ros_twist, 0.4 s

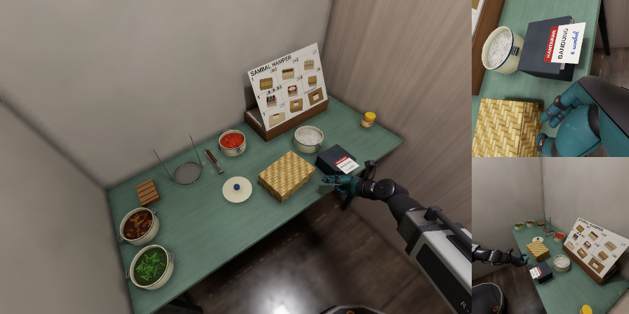R 587 -357 108, 87 34 -35, 0 -73 -69, 15, tips 15 32 122, 24 62 123, 6 63 122, -9 32 78, -18 33 70. Base. Camera 476 166 847, 49 -40 -77, -72 -69 -11

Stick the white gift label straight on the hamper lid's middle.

twist: {linear: {x: -0.032, y: -0.041, z: 0.007}, angular: {x: -0.61, y: 0.09, z: 0.34}}
gripper: {position: 0.016}
thumb: {thumb_x: 0.000, thumb_y: 0.000, thumb_z: 0.000}
index: {index_x: 0.000, index_y: 0.000, index_z: 0.000}
middle: {middle_x: 0.000, middle_y: 0.000, middle_z: 0.000}
ring: {ring_x: 0.000, ring_y: 0.000, ring_z: 0.000}
little: {little_x: 0.000, little_y: 0.000, little_z: 0.000}
cmd_vel: {linear: {x: 0.000, y: 0.000}, angular: {z: 0.000}}
